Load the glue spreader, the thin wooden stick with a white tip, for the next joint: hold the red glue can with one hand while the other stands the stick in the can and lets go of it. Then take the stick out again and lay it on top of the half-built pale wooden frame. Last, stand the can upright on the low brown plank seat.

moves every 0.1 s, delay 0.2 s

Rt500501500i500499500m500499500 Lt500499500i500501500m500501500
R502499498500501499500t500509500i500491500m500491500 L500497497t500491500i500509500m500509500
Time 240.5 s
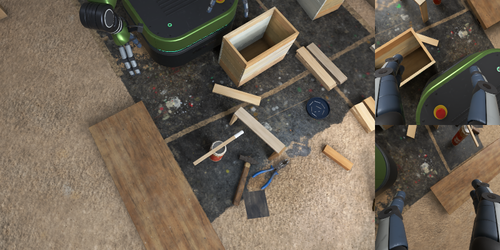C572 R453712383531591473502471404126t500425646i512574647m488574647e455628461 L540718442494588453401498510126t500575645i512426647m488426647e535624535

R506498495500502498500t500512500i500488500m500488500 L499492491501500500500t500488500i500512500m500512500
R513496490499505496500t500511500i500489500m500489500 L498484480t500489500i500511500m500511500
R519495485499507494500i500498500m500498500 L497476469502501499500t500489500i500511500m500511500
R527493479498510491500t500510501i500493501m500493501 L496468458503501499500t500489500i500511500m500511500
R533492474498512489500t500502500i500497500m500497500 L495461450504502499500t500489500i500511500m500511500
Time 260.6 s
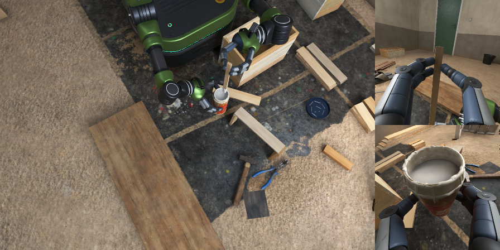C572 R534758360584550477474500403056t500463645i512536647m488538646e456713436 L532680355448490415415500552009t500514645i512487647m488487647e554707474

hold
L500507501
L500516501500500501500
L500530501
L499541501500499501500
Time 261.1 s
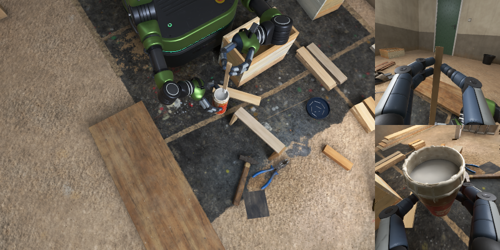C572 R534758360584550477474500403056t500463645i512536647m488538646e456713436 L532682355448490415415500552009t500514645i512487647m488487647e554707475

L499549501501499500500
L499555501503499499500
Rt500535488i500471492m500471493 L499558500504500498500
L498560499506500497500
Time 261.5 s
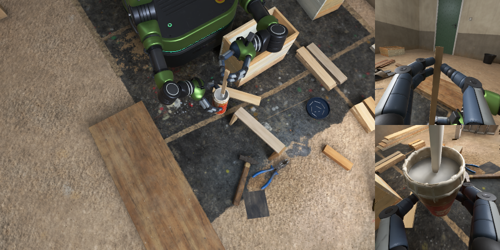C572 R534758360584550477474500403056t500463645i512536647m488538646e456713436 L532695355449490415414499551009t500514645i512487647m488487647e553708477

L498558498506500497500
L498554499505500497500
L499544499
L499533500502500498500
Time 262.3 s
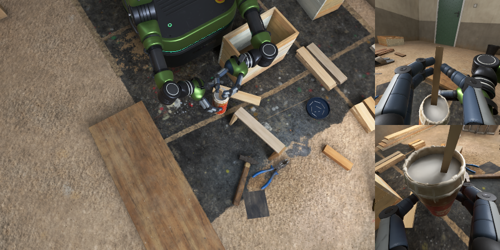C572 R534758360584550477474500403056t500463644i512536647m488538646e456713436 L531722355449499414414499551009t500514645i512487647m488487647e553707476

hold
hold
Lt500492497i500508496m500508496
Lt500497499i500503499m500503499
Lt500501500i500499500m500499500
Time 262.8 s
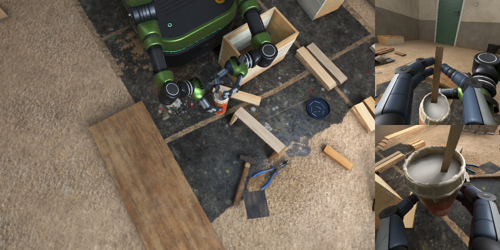C572 R534758360584550477474500403056t500463644i512536647m488538646e456713436 L531723355449499414414499551010t500514645i512487647m488487647e553708476

Lt500502500i500498500m500498500
Lt500503500i500497500m500497500
Lt500504500i500496500m500496500
Lt500511500i500489500m500489500
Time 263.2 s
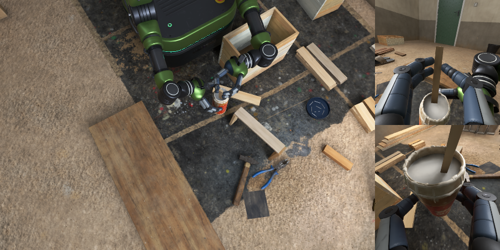C572 R534758360584550477474500403056t500463644i512536647m488538646e456713436 L531723355449499414414499551014t500516645i512485647m488486647e553708476

Lt500509500
hold
Li500497500
L500498501
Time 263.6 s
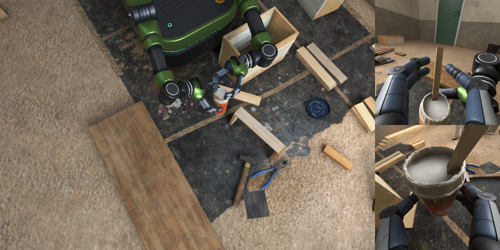C572 R534758360584550477474500403056t500463644i512536647m488538646e456713436 L531723355449499414414499551034t500526645i512475647m488475647e553708476

L502497503502500499500
L504495506504500498500
L507493511507501496500
L509491514509501494500
L510491514509501494500
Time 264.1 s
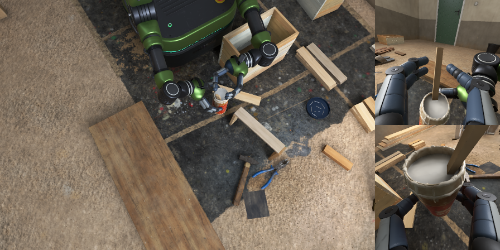C572 R534758360584550477474500403056t500463644i512536647m488538646e456713436 L532722355449501414414499551035t500526645i512475647m488474647e553708476

L509492512507501495500
L506495508505501497500
hold
hold
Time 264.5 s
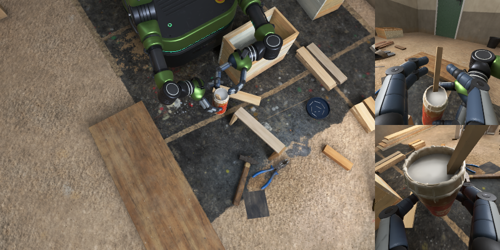C572 R534758360584550477474500403056t500463644i512536647m488538646e456713436 L535720360448512415415499552035t500526645i512475647m488474647e553709480

hold
hold
hold
hold
L499499500
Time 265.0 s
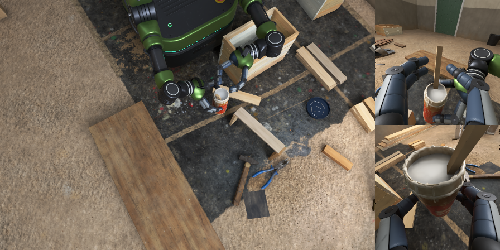C572 R534758360584550477474500403056t500463644i512536647m488538646e456713436 L535720360448514416415499553035t500526645i512475647m488474647e553709480

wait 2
L496499495499500499500
L493499490
L488500484
L485501480499501499500
L485501480
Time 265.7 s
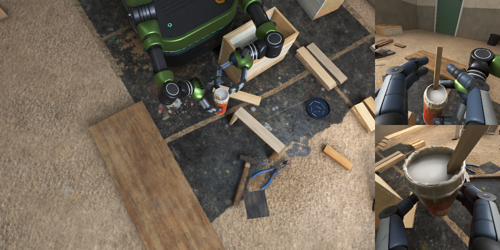C572 R534758360584550477474500403056t500463644i512536647m488538646e456713436 L534720359448514416415500553035t500526645i512475647m488474647e553709479

L488501482
L491501489
L496500494
hold
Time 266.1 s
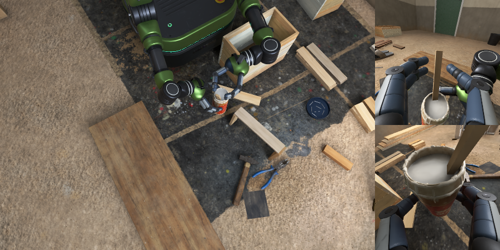C572 R534758360584550477474500403056t500463644i512536647m488538646e456713436 L530720352447514416415501553035t500526645i512475647m488474647e553707473

hold
hold
Lt500497501i500505500m500505500
Lt500496501i500506500
Lt500495500m500506500
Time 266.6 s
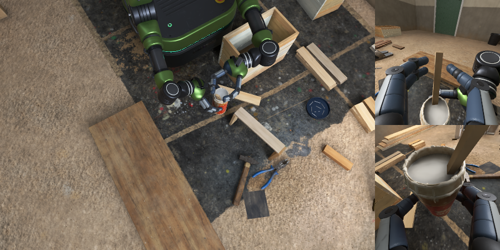C572 R534758360584550477474500403056t500463644i512536647m488538646e456713436 L529721351447514416415501553034t500526645i512475647m488475647e553706472

Lt500494500i500506500m500506500
Lt500494500i500506500m500506500
Lt500495500i500506500m500506500
Lt500494500i500506500m500506500
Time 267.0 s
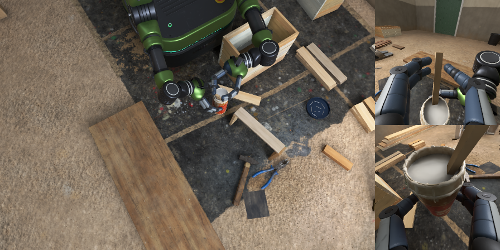C572 R534758360584550477474500403056t500463644i512536647m488538646e456713436 L529721351447514416415501553022t500520646i512482647m488481647e553706472

Lt500494500i500506500m500506500
Lt500497500i500506500m500506500
Lt500496498i500503498m500503498
Lt500491496i500506497m500506497
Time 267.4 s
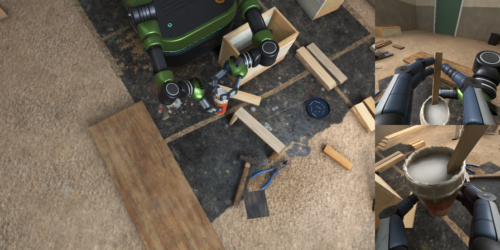C572 R534758360584550477474500403056t500463644i512536647m488538646e456713436 L529721351447514416415501553012t500516647i512487648m488487648e553706472

Lt500486493i500509495m500509495
L500498500i500510496m500510496
L500492501498500501500
L501483502497500502500t500488495m500511496
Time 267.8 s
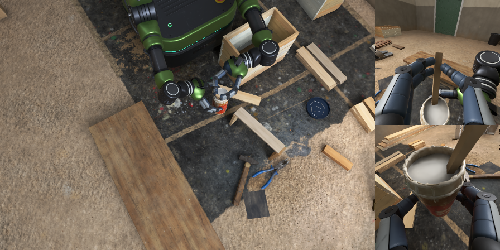C572 R534758360584550477474500403056t500463644i512536647m488538646e456713436 L529721351447514416415501553009t500514645i512488647m488487647e553706472

L501469503495500503500t500494498i500504498m500507497
L501457504494501504500i500504499
L501445504494501504500
L501437503495501504500t500493497
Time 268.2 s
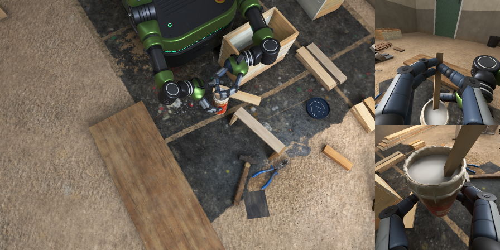C572 R534758360584550478474500403056t500464644i512536647m488538646e456713436 L529715352447510416415501553001t500510643i512493644m488491645e553707473

L500430501496501503500t500492497i500504498
L499427499
L501428498499498503500
L504434497502496503500t500492496i500505498
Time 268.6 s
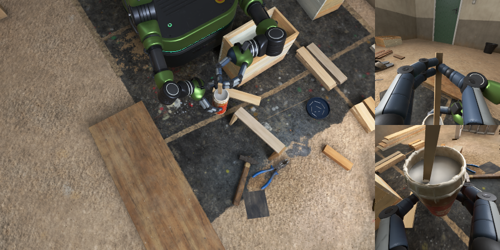C572 R534758360584550477474500403056t500464644i512536647m488538646e456713436 L529694352446504416416500554001t500510644i512493645m488491645e554706472

L511456496507491505500
L517479496511487507500
L522499495514483508500
L525508496515482509500
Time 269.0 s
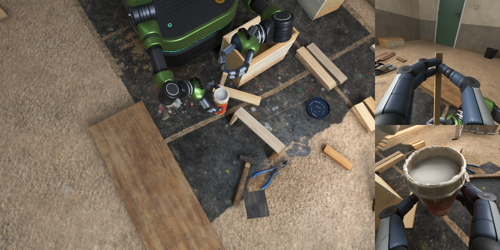C572 R534758360584550477474500403056t500464644i512536647m488538646e456713436 L532678351452507413412494548001t500510644i512493645m488491645e554705470

L526513495516481509500
L526515495517481509500
L525520495517481509500
R499498499 L525526495517481509500
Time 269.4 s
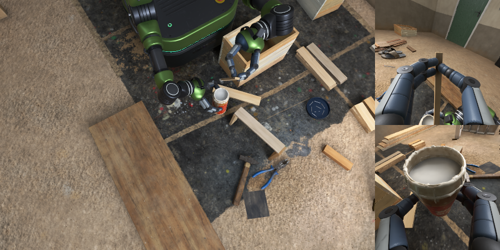C572 R534758360584550477474500403056t500464644i512536647m488538646e456713436 L540682349468518407406479528001t500510644i512493645m488491645e554707474

R494498496500502500500 L525534495517481509500
R488498491499504500500 L526540494516481509500
R477499484499507500500 L526546494516481509500
R468499477499509500500 L526549494517481508500
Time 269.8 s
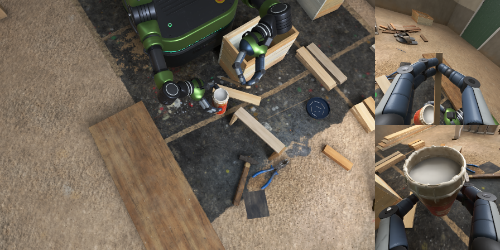C572 R533758360584550477473500404056t500464644i512536647m488538646e456713436 L547690347482531407406468508001t500510644i512493645m488491645e553708476

R459499472500512500500 L526550494517482508500
R455499468500513500500 L526550494517481508500
R452499467500514500500 L526549494517481509500
R452499466500514500500 L526547494517481509500
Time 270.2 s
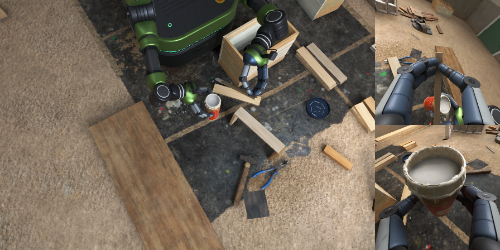C572 R522758351580550467463500407056t500464644i512536647m488538646e454713436 L556707345498548412411460481001t500510644i512493645m488491645e552709478

R451499466500514500500 L526544494517481509500
R451499465500515500500 L526541493517481508500
R451499465499515500500 L526538493517481508500
R451499465499515500500 L526536493517481508500
